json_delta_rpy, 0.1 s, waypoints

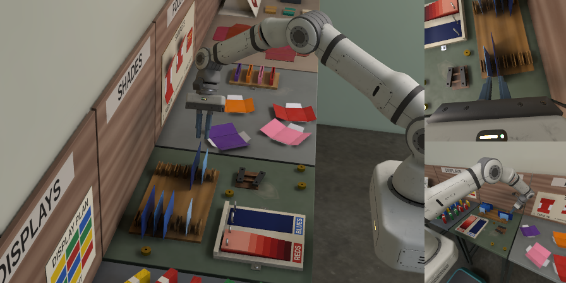R 654 -258 117, -3 47 -88, 99 -7 -7, 14. Base. Camera 413 1366 1067, 11 -85 -51, -99 -16 5

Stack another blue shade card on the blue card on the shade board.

{"arm": {"position": {"x": 6.9, "y": -5.0, "z": -32.0}, "rotation": {"roll": -3.0, "pitch": -3.8, "yaw": 3.6}}, "base": {"forward": -0.2, "left": 0.0, "turn_left": 0.0}}
